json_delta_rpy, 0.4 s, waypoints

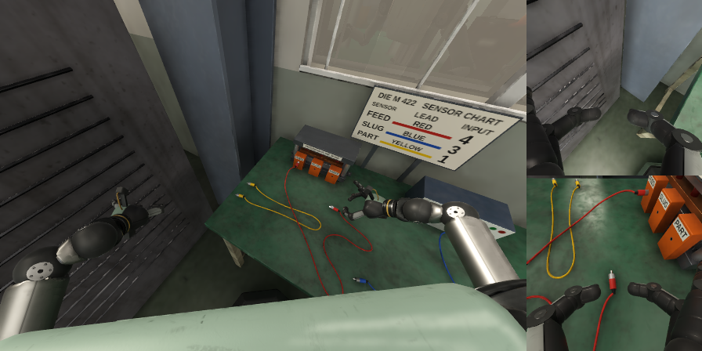R 463 -385 83, 55 49 -67, 74 -67 11, 32, tips 0 -26 129, 23 103 129, 0 24 131, -23 103 129. L 476 369 168, 75 6 -66, 0 -100 -9, 31, tips 0 25 129, 23 -102 129, 0 -24 131, -23 -103 129. Base. Camera 128 -8 719, 63 -6 -77, -9 -100 0

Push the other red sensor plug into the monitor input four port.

{"right": {"position": {"x": -0.9, "y": 4.3, "z": -44.4}, "rotation": {"roll": 0.1, "pitch": 0.2, "yaw": -3.2}, "thumb": {"thumb_x": 0.0, "thumb_y": 0.2, "thumb_z": 0.4}, "index": {"index_x": 0.0, "index_y": 0.4, "index_z": 0.1}, "middle": {"middle_x": 0.0, "middle_y": 0.1, "middle_z": -0.1}, "ring": {"ring_x": 0.0, "ring_y": -0.1, "ring_z": 0.1}}, "left": {"position": {"x": 0.1, "y": 0.2, "z": -0.1}, "thumb": {"thumb_x": 0.0, "thumb_y": -0.1, "thumb_z": 0.0}, "index": {"index_x": 0.0, "index_y": 0.1, "index_z": 0.1}, "middle": {"middle_x": 0.0, "middle_y": -0.2, "middle_z": 0.0}, "ring": {"ring_x": 0.0, "ring_y": -0.4, "ring_z": -0.4}}}
